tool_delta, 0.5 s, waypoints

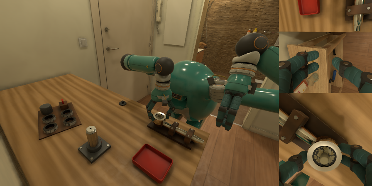R 100 368 473, 1 100 -1, -100 1 -6, 51, tips 0 -37 145, 12 31 146, -12 32 146. L 266 255 302, -24 90 -37, 63 43 64, 22, tips 0 20 145, 12 -19 146, -12 -19 146. Base. Camera 430, 1 46 89, 100 -2 0

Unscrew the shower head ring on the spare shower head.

R499502499500500374485t500528493i500480495m500479495 L500500499500500500499t500500501i500500501m500500501 B500500500
